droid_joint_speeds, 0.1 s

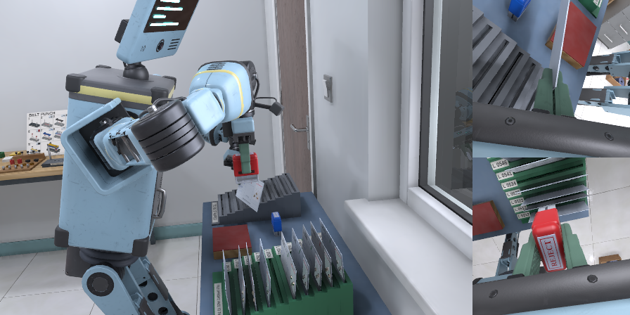R joints 130 65 -91 132 112 -98 -112, 321 -270 370, 1 1 -100, -1 -100 -1, 26. L joints 29 78 -39 111 -55 57 -61, 332 290 140, -3 -79 -62, -90 -24 35, 0. Torso joints 488. Base. Camera 260 -1280 681, 4 96 -27, 99 -6 -8

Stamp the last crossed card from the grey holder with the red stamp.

[0.00, 0.00, 0.00, 0.00, 0.00, 0.00, 0.00, 1.00, -0.13, -0.12, -0.14, 0.32, -0.02, -0.46, 0.66, 1.00, 0.000, 0.000, 0.000, 0.00]
